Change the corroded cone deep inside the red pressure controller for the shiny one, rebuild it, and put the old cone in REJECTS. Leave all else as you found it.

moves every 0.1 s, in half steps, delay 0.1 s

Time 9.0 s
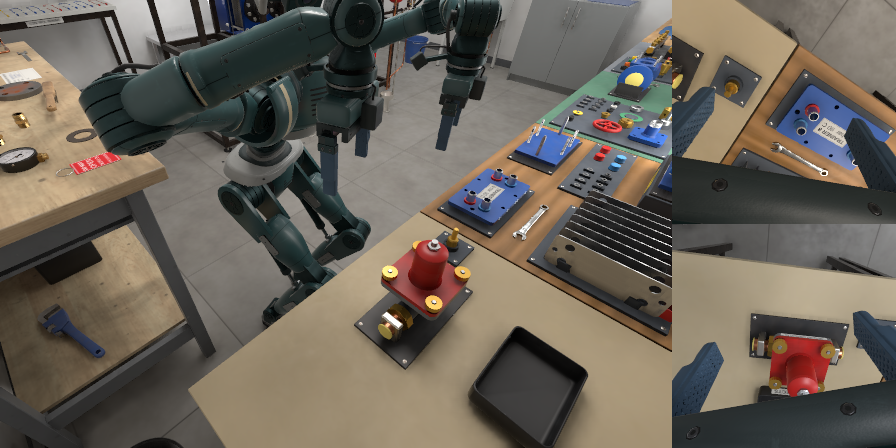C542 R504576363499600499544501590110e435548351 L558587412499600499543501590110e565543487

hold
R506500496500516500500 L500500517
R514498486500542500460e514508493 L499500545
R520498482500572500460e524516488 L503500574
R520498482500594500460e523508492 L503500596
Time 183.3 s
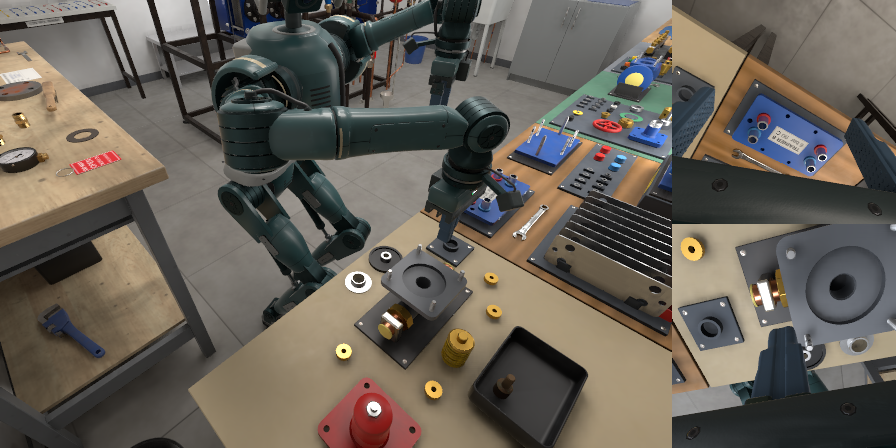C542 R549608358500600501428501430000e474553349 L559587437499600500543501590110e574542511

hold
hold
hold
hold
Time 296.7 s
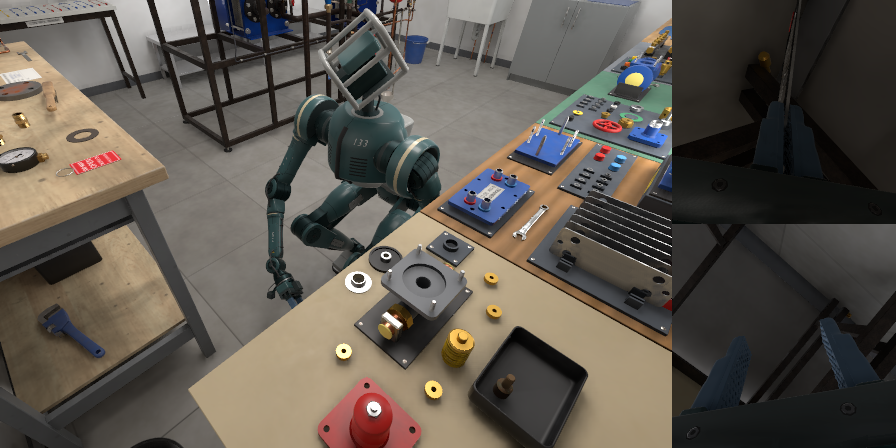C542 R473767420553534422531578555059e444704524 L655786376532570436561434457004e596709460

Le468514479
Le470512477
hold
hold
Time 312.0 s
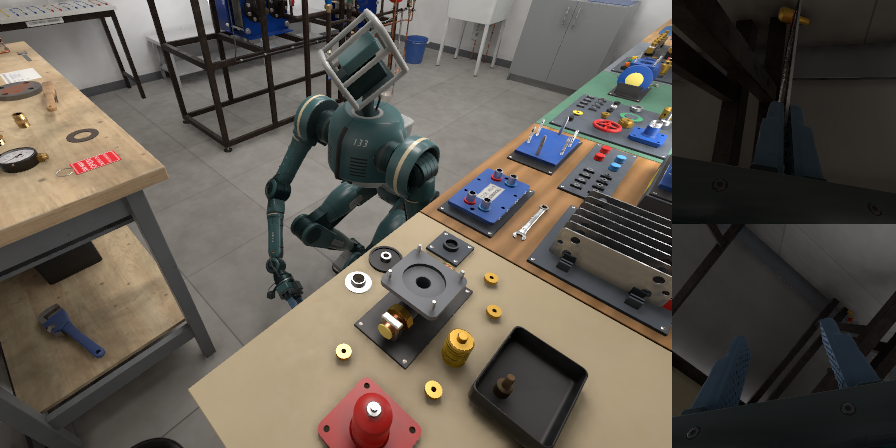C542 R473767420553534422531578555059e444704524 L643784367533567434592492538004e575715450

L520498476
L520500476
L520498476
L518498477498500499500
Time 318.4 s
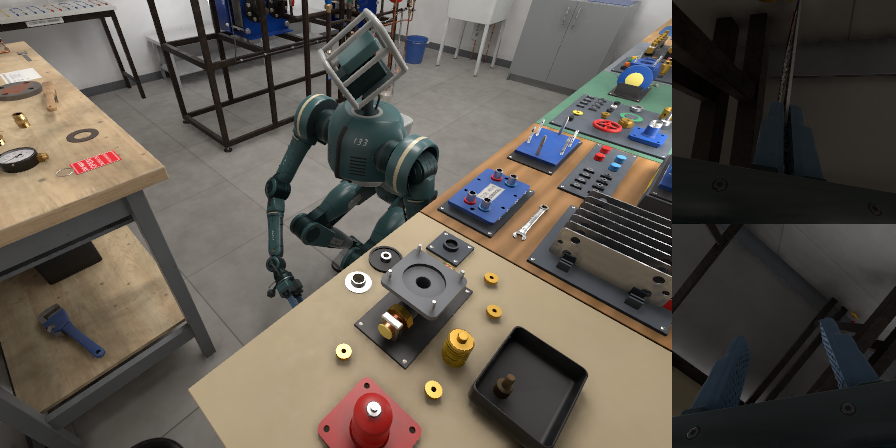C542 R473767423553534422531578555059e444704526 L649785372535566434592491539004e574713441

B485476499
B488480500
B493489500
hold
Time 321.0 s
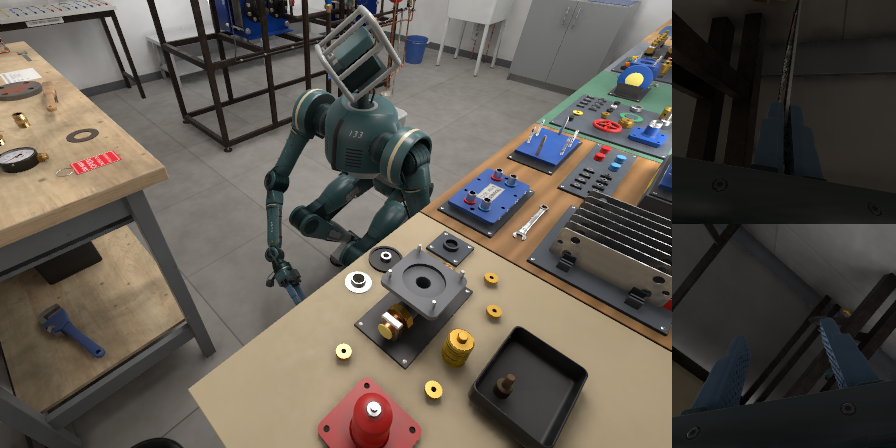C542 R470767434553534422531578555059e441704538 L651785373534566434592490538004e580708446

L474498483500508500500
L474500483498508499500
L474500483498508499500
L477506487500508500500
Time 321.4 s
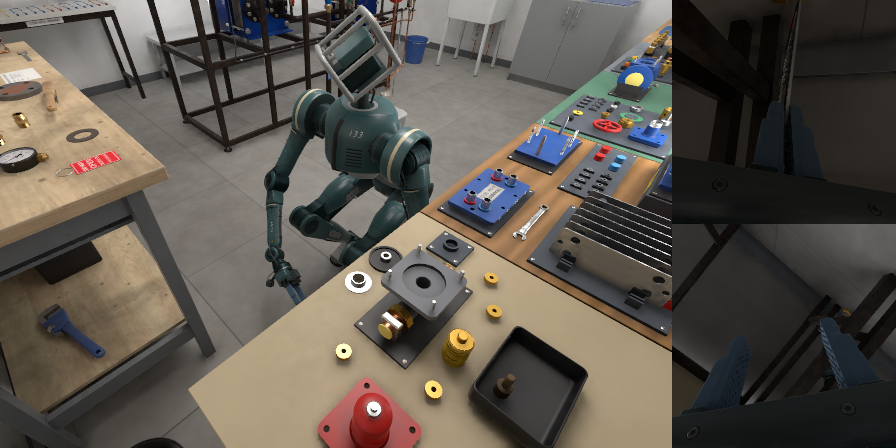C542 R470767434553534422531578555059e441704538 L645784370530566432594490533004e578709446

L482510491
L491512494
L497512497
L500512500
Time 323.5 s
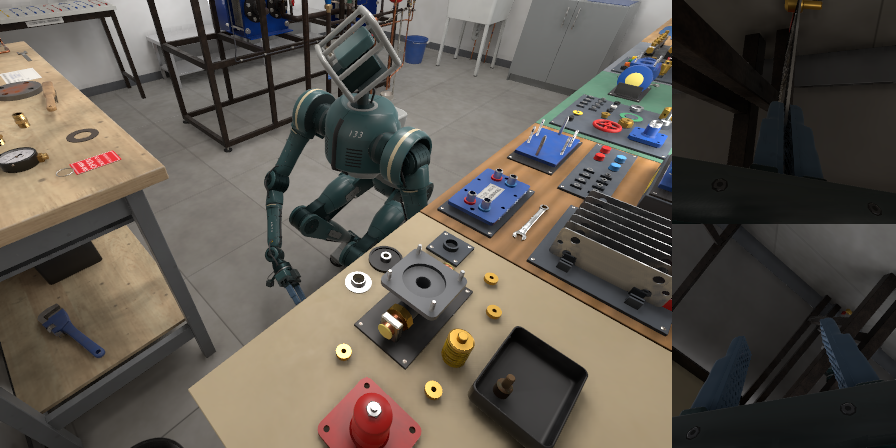C542 R470767434553534422531578555059e441704538 L640788371528567431595491529004e575710448

L497500507
hold
hold
L500498500
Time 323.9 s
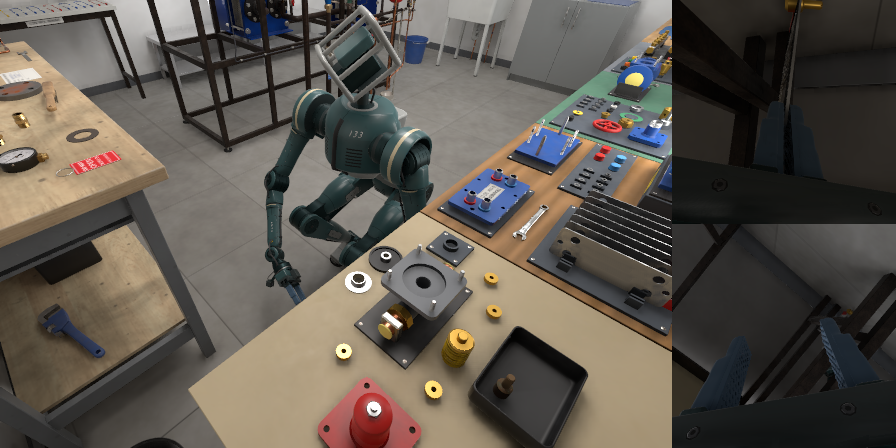C542 R470767434553534422531578555059e441704538 L639788373528567431595491529004e574711449

hold
hold
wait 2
B499498500
B497491500
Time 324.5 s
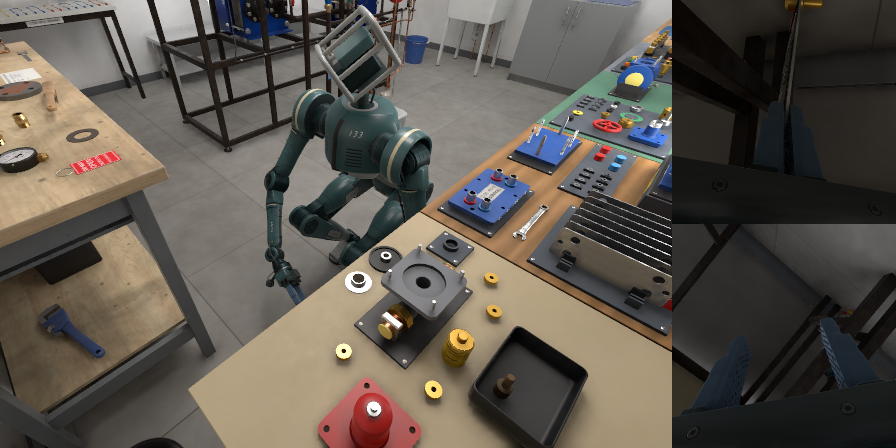C542 R470767434553534422531578555059e441704538 L639788373528567431595490529004e574711449

B494482500
B491476500
B490474500
B491478500
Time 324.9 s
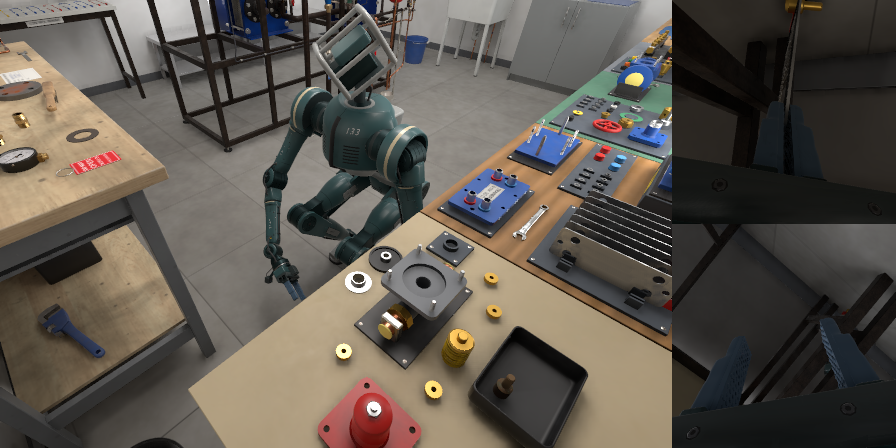C542 R468767440553534422531578555059e439704544 L637788379528567431595490529004e571711455

B494485499
B498493500
B498493500
B495486500
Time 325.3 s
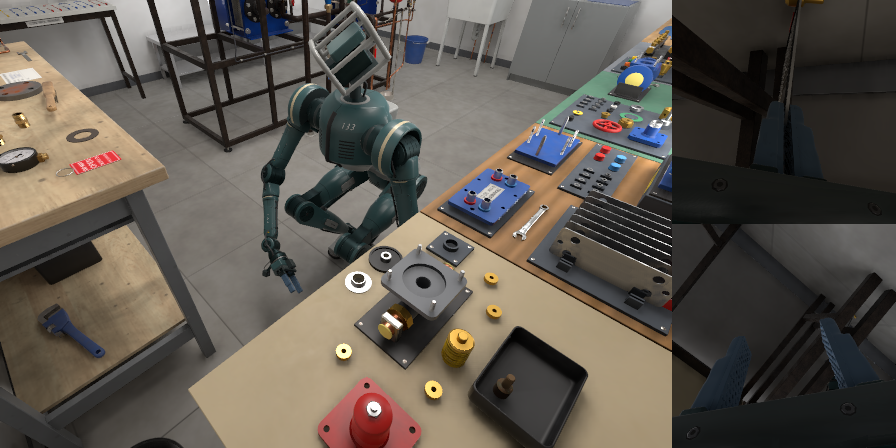C542 R465767447553534422531578555059e436704551 L634788385528567431595491529004e568711462

B491477500
B490474500
B491476500
B494484500
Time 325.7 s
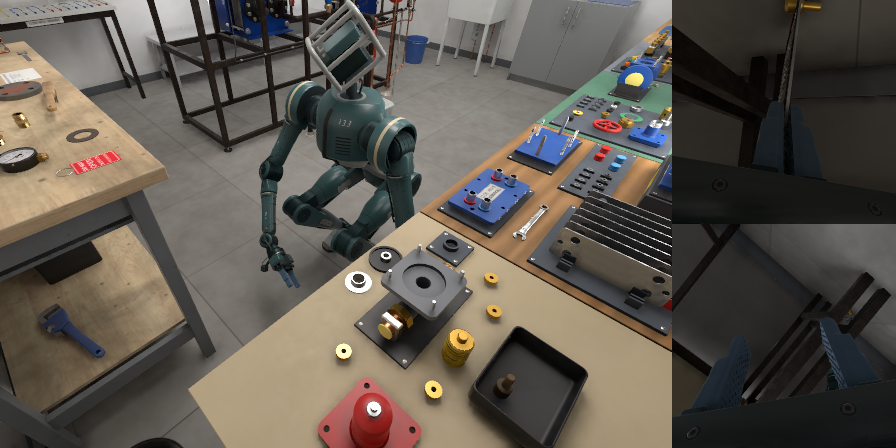C542 R461767455553534422531578555059e432704559 L630788393528566431595491529004e565711470

B497492500
B497494500
B495487500
B492479500
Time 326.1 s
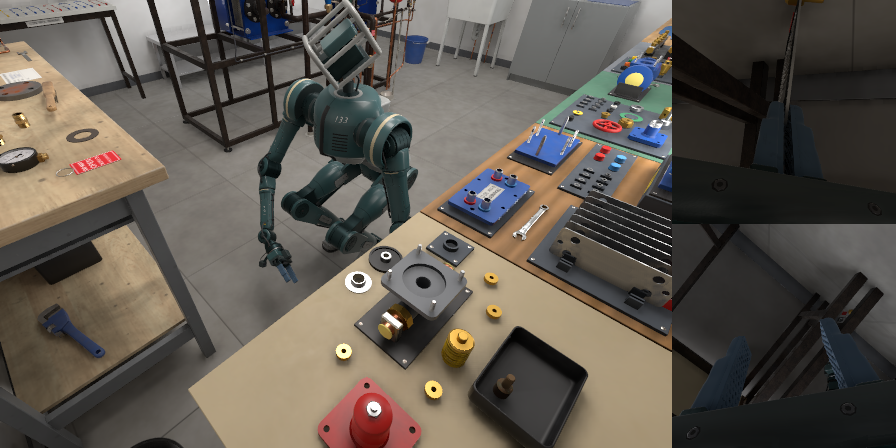C542 R459767460553534422531578555059e430704564 L628788398528567431595490529004e563711475

B491474500
B491476500
B493481500
B496490500
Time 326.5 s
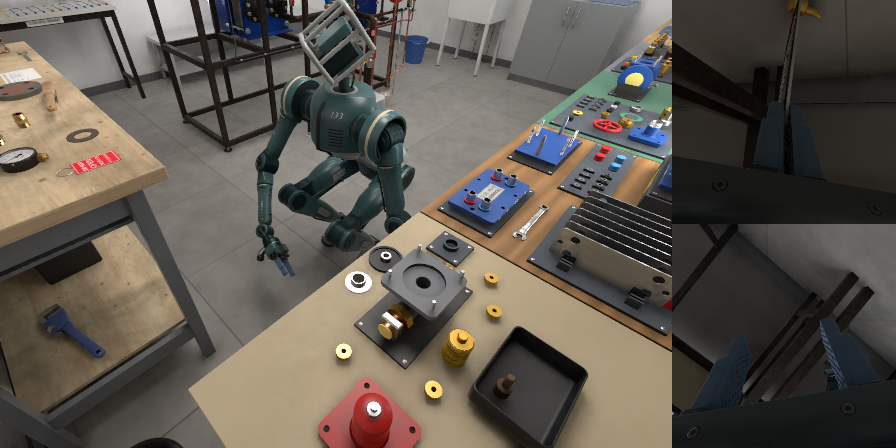C542 R455767469553534422531578555059e426704573 L624788407528566431595491529004e559711484

B498494500
B496490500
B493481500
B490475499
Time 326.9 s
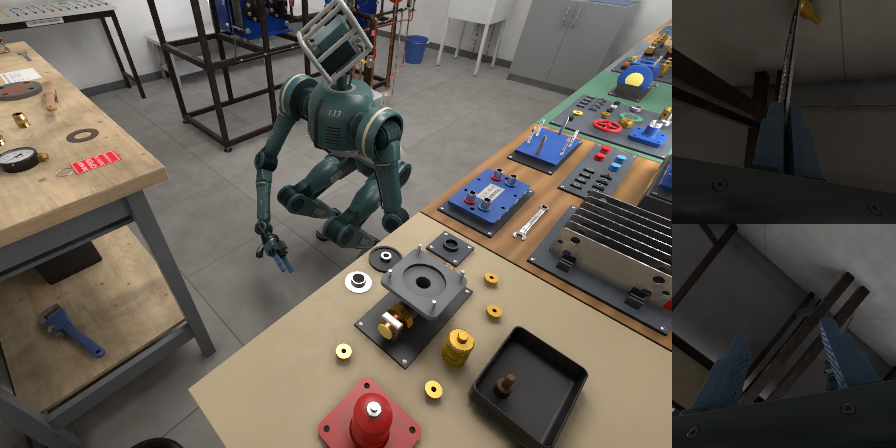C542 R454767473553534422531578555059e425704577 L622788411528567431595490529004e557711488

B490474499
B492479500
B496488500
hold
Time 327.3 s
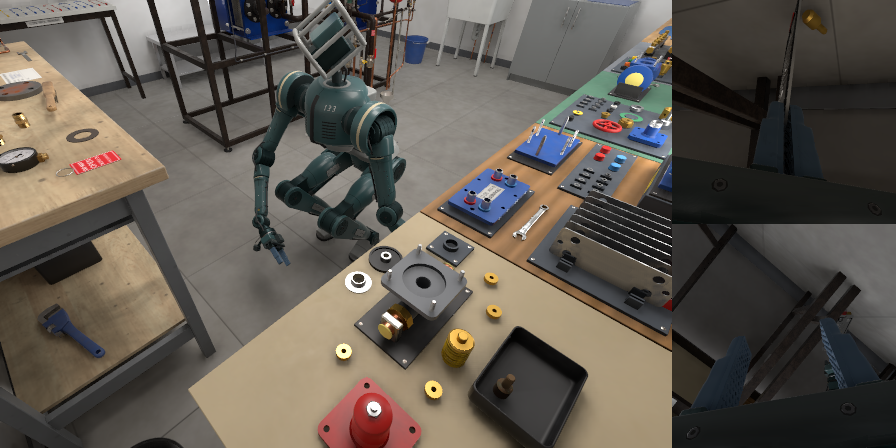C542 R449767483553534422531578555059e420704587 L618788421528567431595491529004e553711498

hold
hold
hold
hold
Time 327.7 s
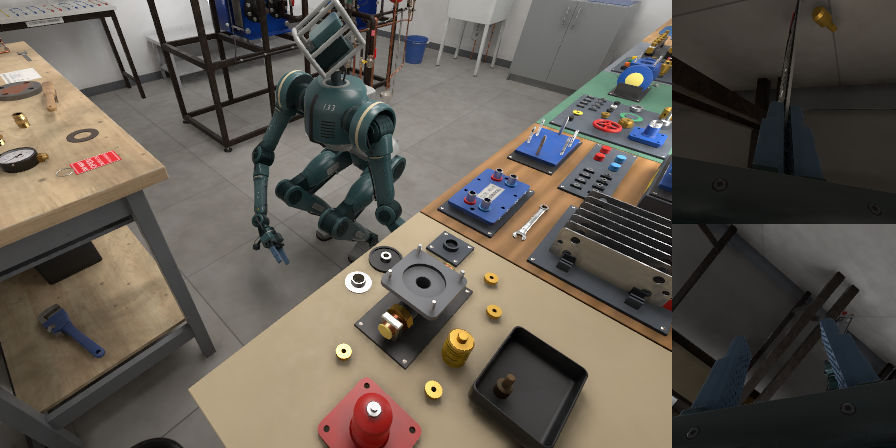C542 R449767484553534422531578555059e420704588 L617788422528567431595490529004e552711498

L503488497
L507474494
L507468492
L507468492
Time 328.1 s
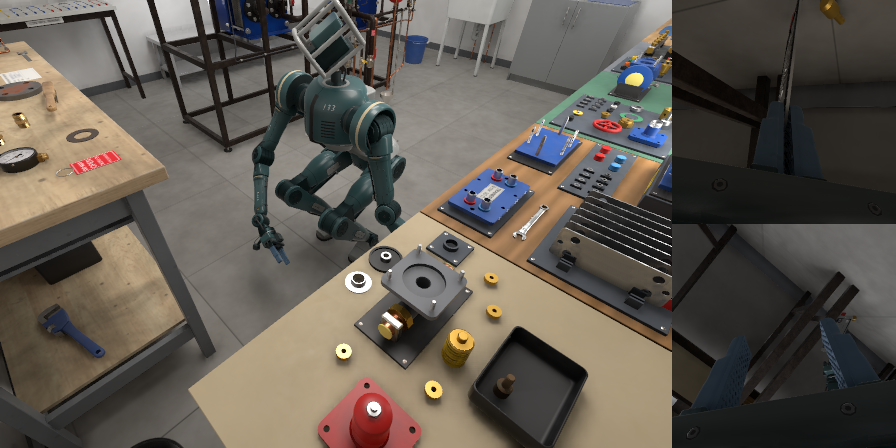C542 R449767484553534422531578555059e420704588 L618786421528567431595491529004e551711498

L507468492
L507472492
L504484495
hold
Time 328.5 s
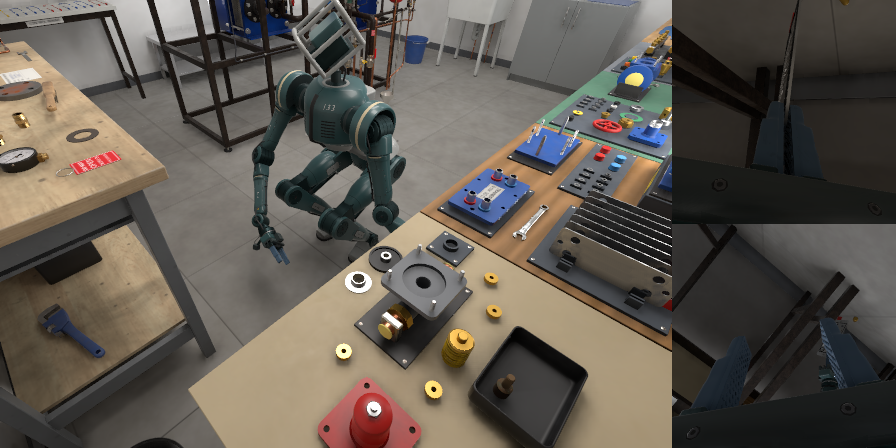C542 R449767484553534422531578555059e420704588 L620780420528567431595491529004e549711497

hold
hold
hold
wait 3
L500500500 B498502500
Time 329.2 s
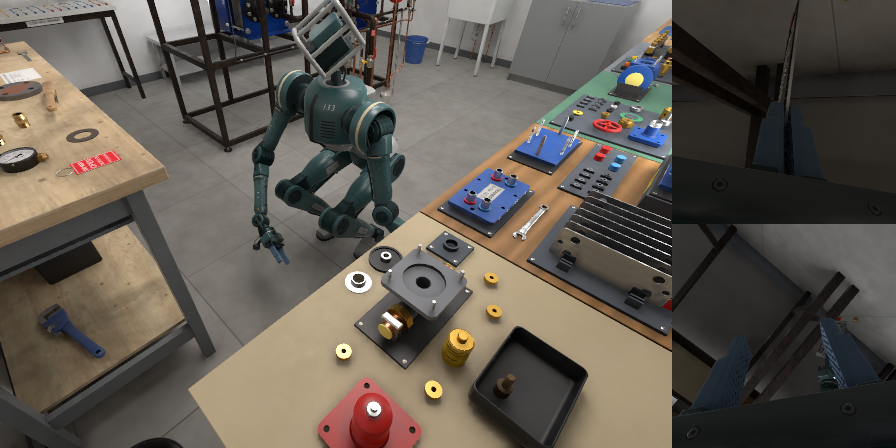C542 R449767484553534422531578555059e420704588 L620779419528566431595491529004e549711497

B491508500
B482516500
L500500500 B473523500
B467529500
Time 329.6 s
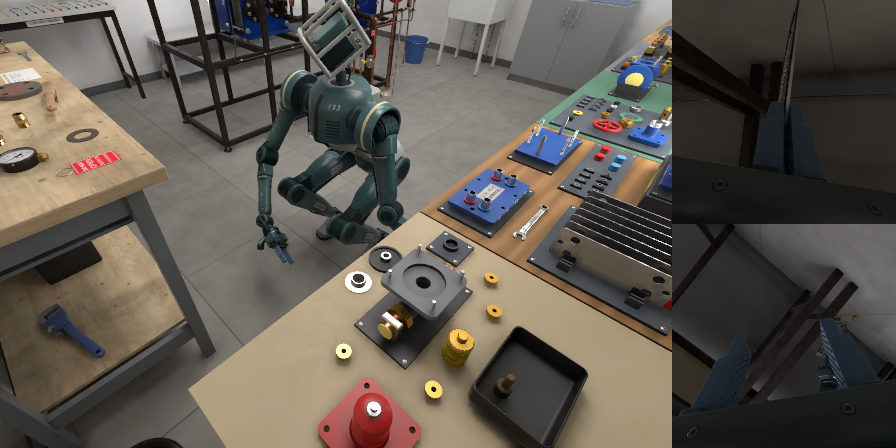C542 R457767484553534422531578555059e428704588 L628779420528567431595490529004e558711498

B463532500
B463532501
B465530501
B470526500
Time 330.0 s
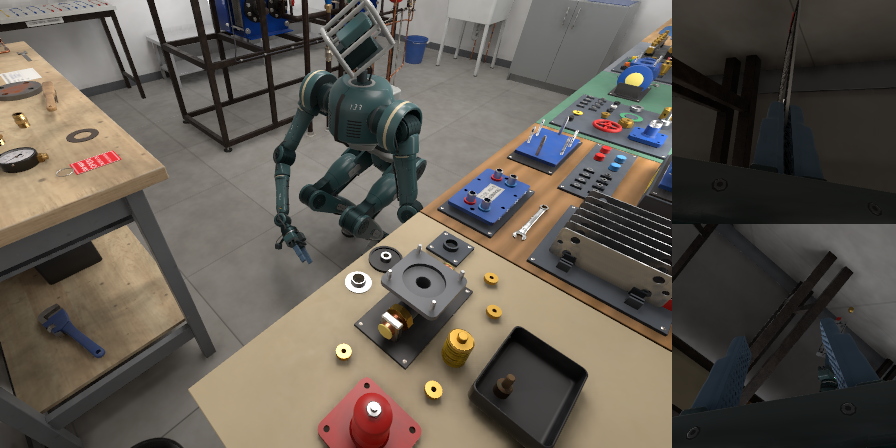C542 R475767485553534422531578555059e444704589 L646779421528566431595491529004e573711499

B477520500
B487511500
hold
hold
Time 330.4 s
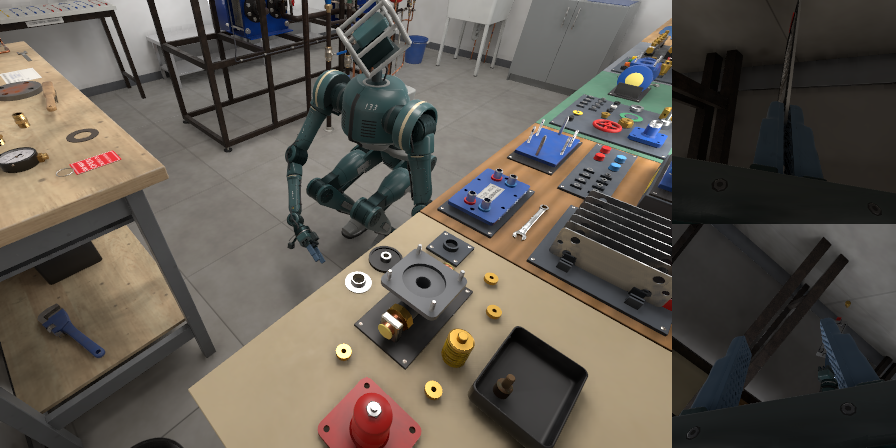C542 R486767486553534422531578555059e457704590 L658779422528567431595491529004e587711499

hold
hold
hold
L493502506502514501500
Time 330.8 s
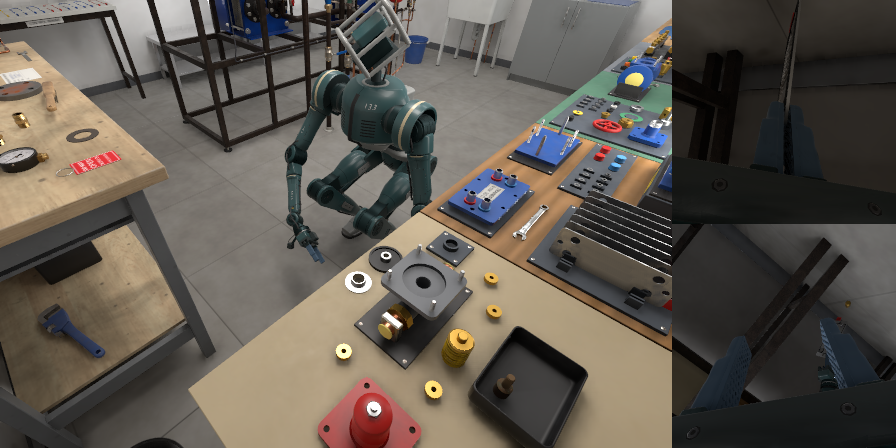C542 R486767486553534422531578555059e457704590 L657779421528566431595491529004e586711499

L489504511504528501500
L488506515504536501500
L486504514502538501500
L486504514500536500500
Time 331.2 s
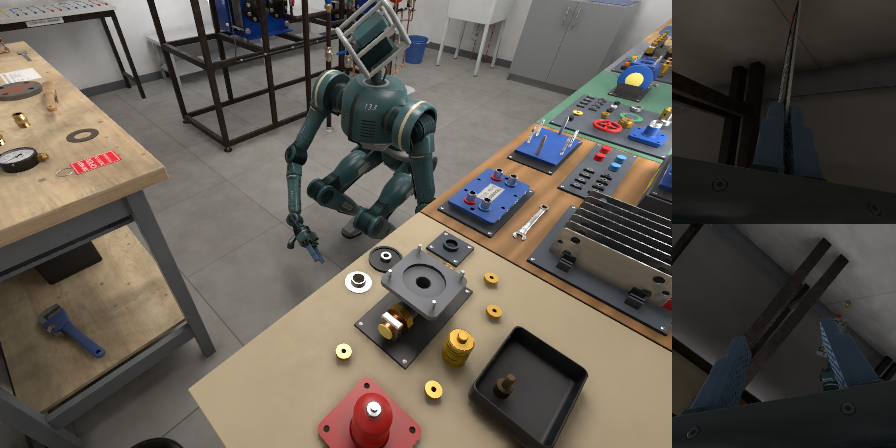C542 R486767486553534422531578555059e457704590 L655780424513568428599491509004e591711503

L487504512498536499500
L485506511498536499500
L487506512496534500500
L489512511496522500500
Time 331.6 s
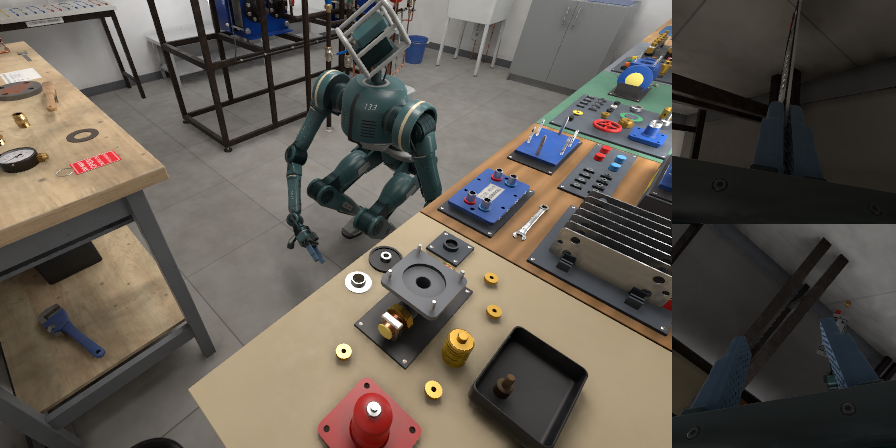C542 R486767486553534422531578555059e457704590 L652781426494568427598491484004e600710505

L493514508496510500500
L494516504500504500500
L497516503
L499512502
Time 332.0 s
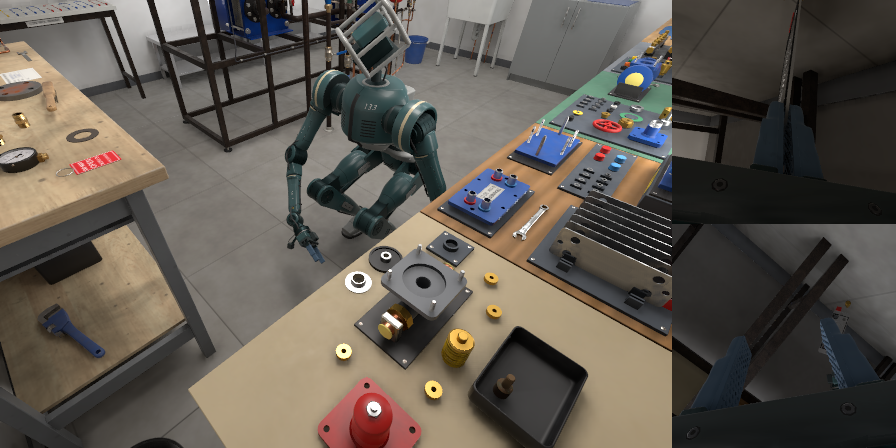C542 R486767486553534422531578555059e457704590 L650784428488567426597491476004e605707505

hold
hold
hold
L498504499
L498510499
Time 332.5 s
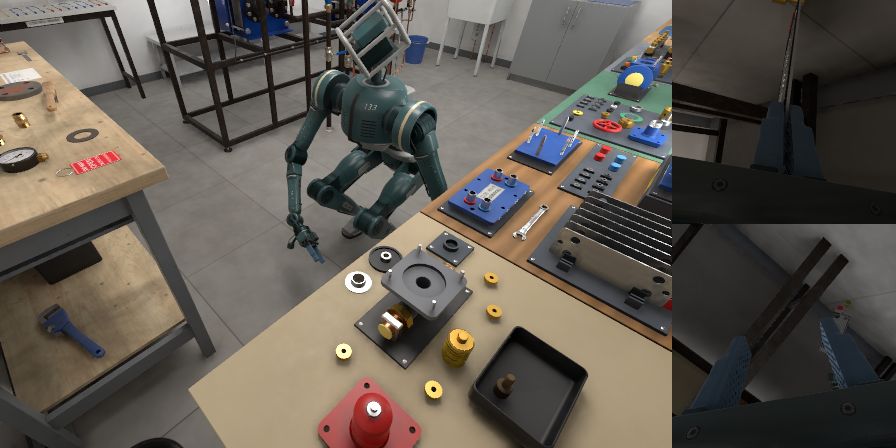C542 R486767486553534422531578555059e457704590 L650785428488567427597491476004e606707504

L501514498
L500514500
L500512500498500499500
L498512499
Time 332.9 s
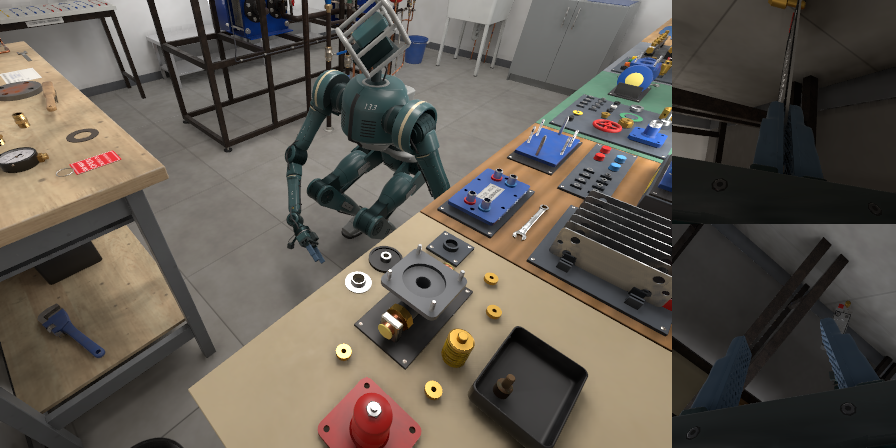C542 R486767486553534422531578555059e457704590 L650788428488567427597491476004e609705502

hold
L500502500
hold
hold
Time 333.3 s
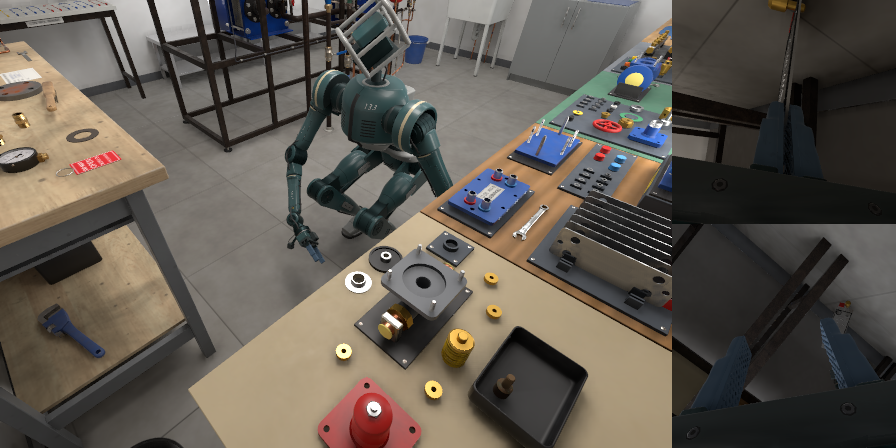C542 R486767486553534422531578555059e457704590 L650790428488566426597490476004e611702500

L497502503
L495502507
L493504508
L493502506
L493504506
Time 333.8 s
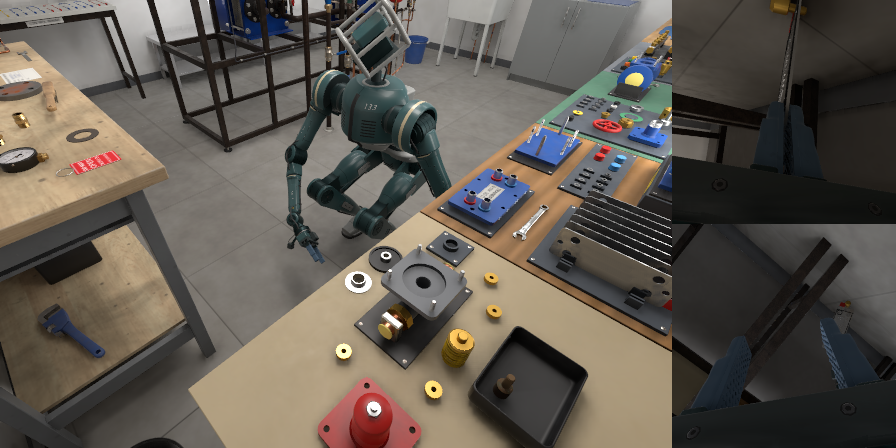C542 R486767486553534422531578555059e457704590 L649790429488567426597490476004e609704501

L494502504
L497500503
hold
hold
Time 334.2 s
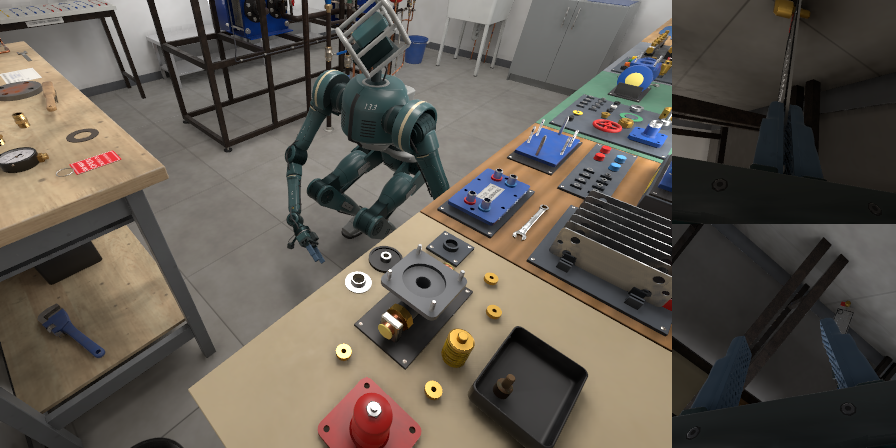C542 R486767486553534422531578555059e457704590 L648791430488566426597490476004e608705503

L500500500
hold
L494500504
L486500507
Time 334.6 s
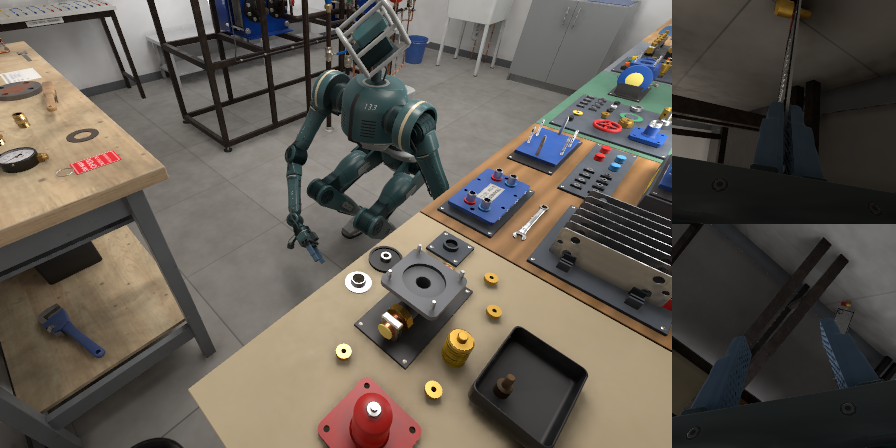C542 R486767486553534422531578555059e457704590 L648791430488566426597490476004e607705503

L481500510
L480500512e470516512
L480500512e472514510
L481500510
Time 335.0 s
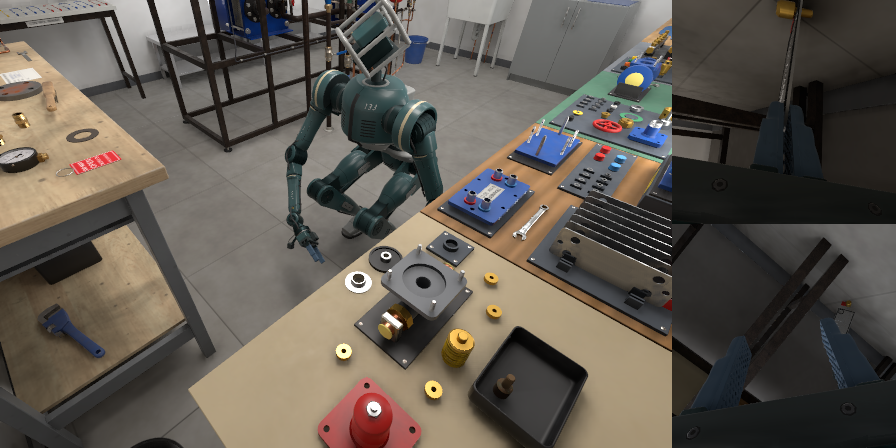C542 R486767486553534422531578555059e457704590 L645791432489566426597490476004e602709506

L481500510
L481498510
L481500510
L482500508
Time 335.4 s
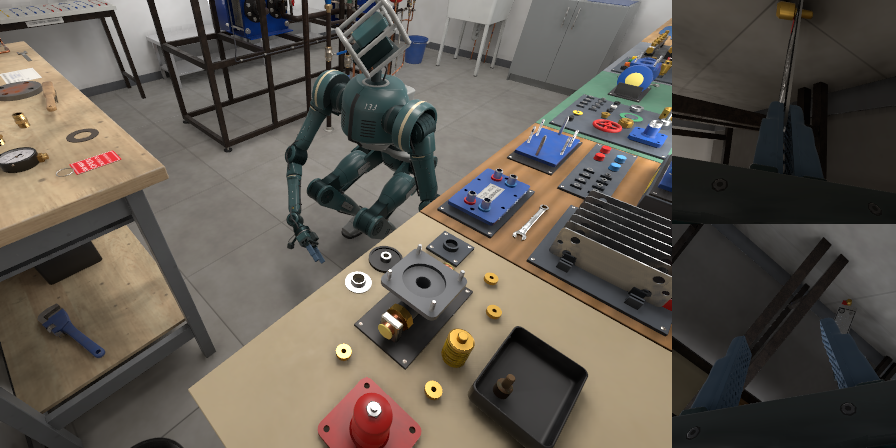C542 R486767486553534422531578555059e457704590 L641791434489566426597490476004e596712509

L487500506
hold
hold
hold
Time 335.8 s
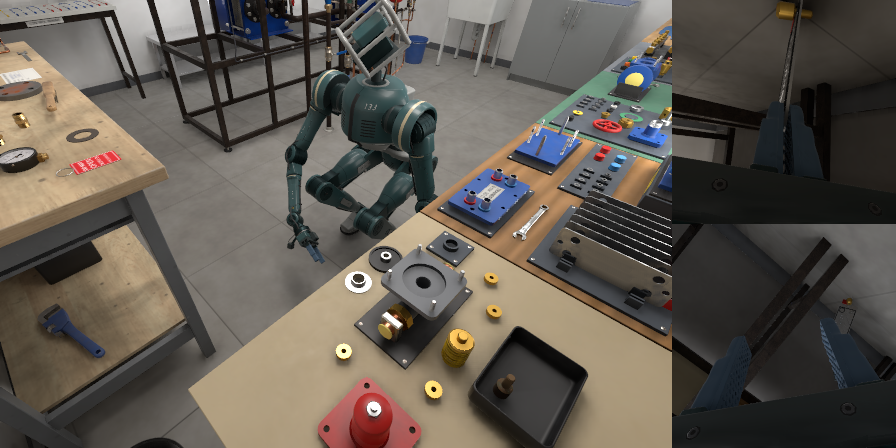C542 R486767486553534422531578555059e457704590 L639791435489566426597490476004e593713511

hold
B501497500
B502491500
B504484500
B506477500
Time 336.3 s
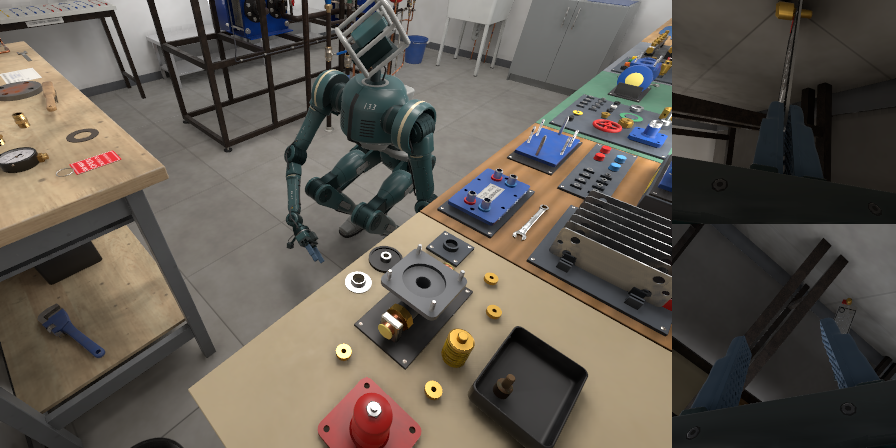C542 R485767486553534422531578555059e456704590 L638791435489566426597490476004e592713511

B507471501
B508467501
B508466501
B508467500
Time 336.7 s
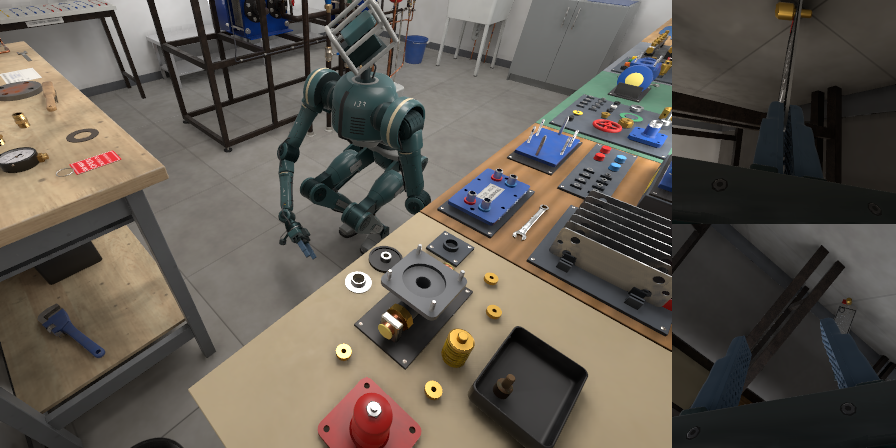C542 R475767492553534422531578555059e446704596 L628791442489566426597490476004e582713518

B508469500
B507473500
B505479501
B503487501
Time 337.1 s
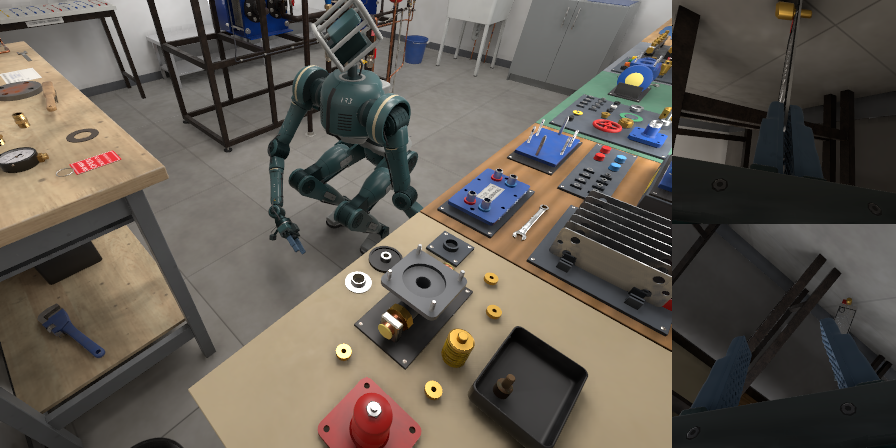C542 R464767500553534422531578555059e434704603 L617791449489566426597490476004e571713525

B502494500
hold
hold
hold
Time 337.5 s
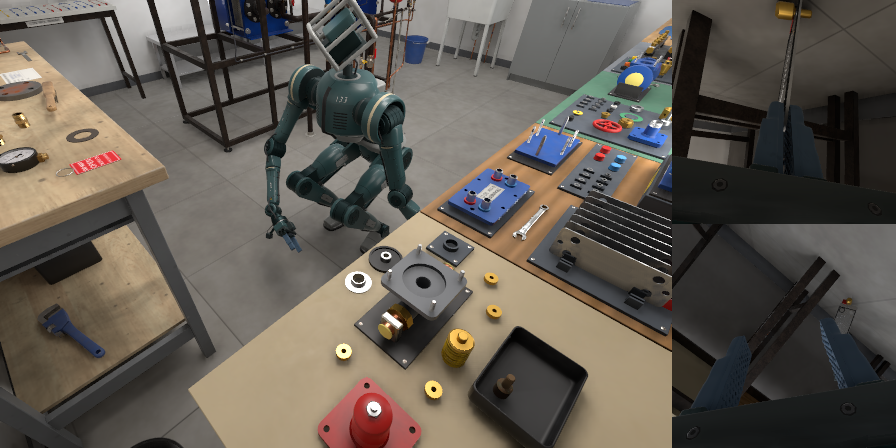C542 R460767501553534422531578555059e431704605 L614791451489566426597490476004e568713527

hold
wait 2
B501495500
B502490500
B504483500
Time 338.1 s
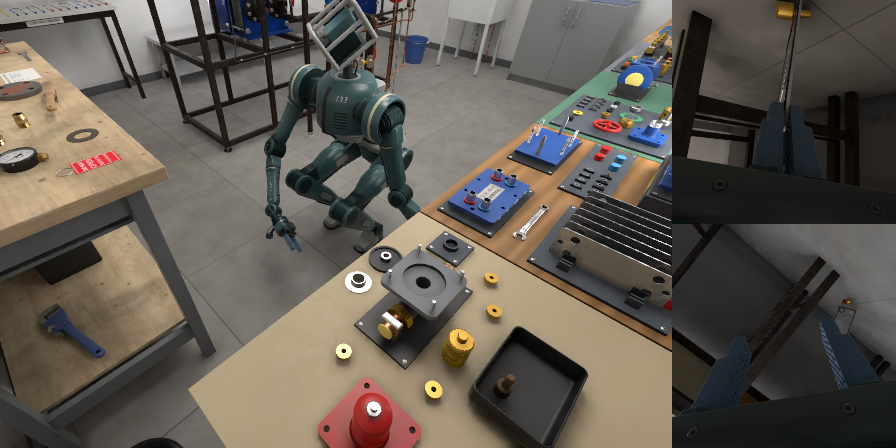C542 R460767502553534422531578555059e431704605 L613791451489566426597490476004e567713527

B505479500
B506474500
B507470500
B508466499
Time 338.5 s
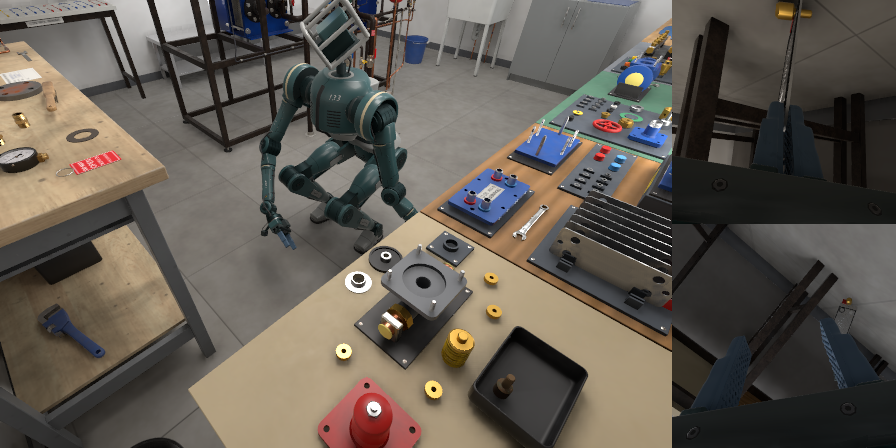C542 R453767506553534422531578555059e424704610 L606791456489566426597490476004e560713532

B508464499
B509463500
B509463500
B509463500
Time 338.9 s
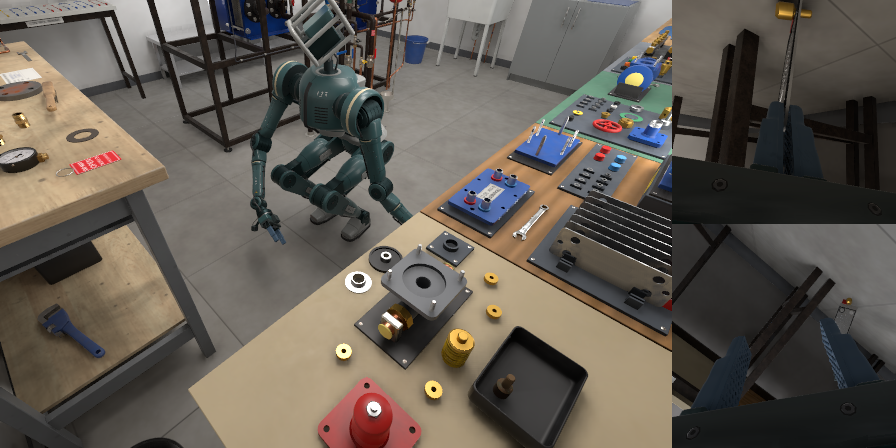C542 R440767515553534422531578555059e411704618 L593791464489566426597490476004e547713540

B508463499
B508466500
B507469500
B506474500
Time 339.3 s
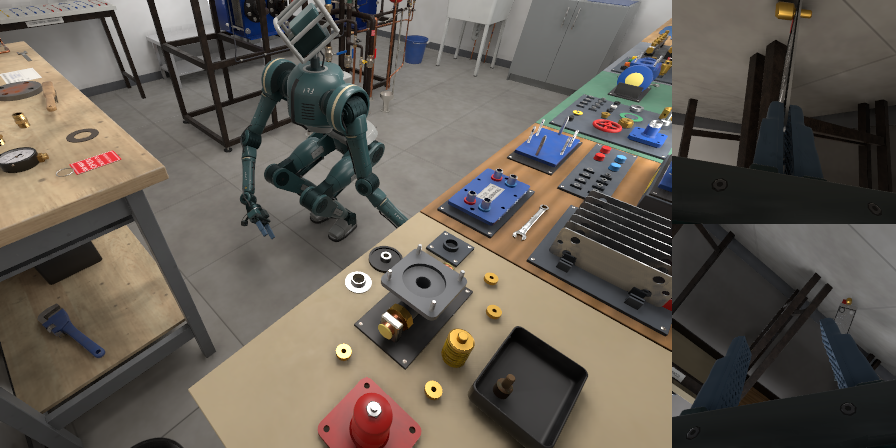C542 R427767523553534422531578555059e398704627 L580791472489566426597490476004e534713548

B505478499
B504483500
B503488500
hold
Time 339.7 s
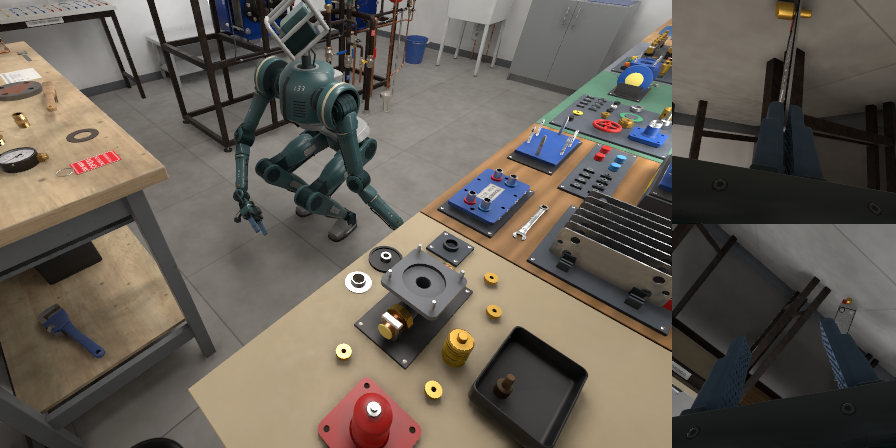C542 R418767529553534422531578555059e390704632 L571791478489566426597490476004e526713554

hold
hold
hold
hold
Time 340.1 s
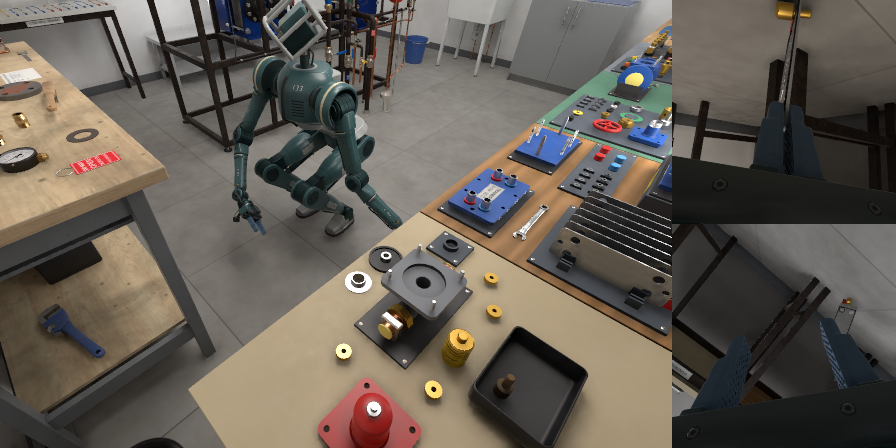C542 R417767529553534422531578555059e389704633 L570791478488566426597490476004e525713554

B500499500
B501494500
B502485500
B503477500
B503473500
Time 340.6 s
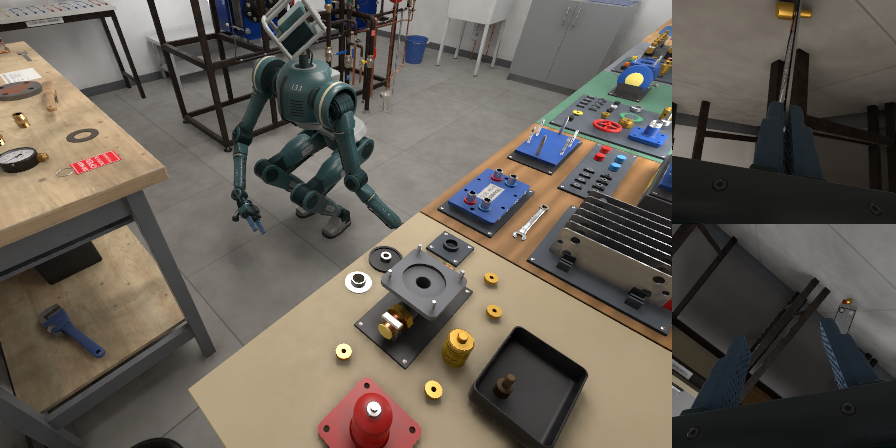C542 R415767531553534422531578555059e387704635 L569791480489566426597490476004e523713556

B503474500
B503479500
B502488500
hold
